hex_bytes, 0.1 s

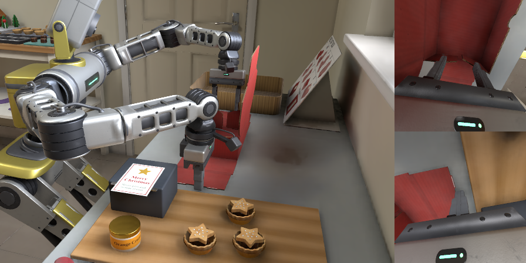R 14 468 745, 0 100 2, -26 2 -97, 0. L 103 396 1118, -2 99 -17, -97 2 26, 63. Base. Camera 480, 1 40 92, 100 -2 0

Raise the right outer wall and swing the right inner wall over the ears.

7FB7F17C1800800800FFF8008008008008008006B6800800800
